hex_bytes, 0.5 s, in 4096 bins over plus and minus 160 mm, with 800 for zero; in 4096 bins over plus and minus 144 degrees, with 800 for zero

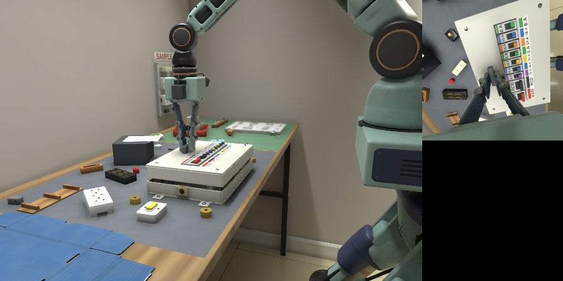R -69 213 846, 0 100 -1, 93 0 -36, 13. Base. Camera 1093, 0 23 97, 100 2 0

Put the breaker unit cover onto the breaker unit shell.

8017FA86C800800800FFF800800800
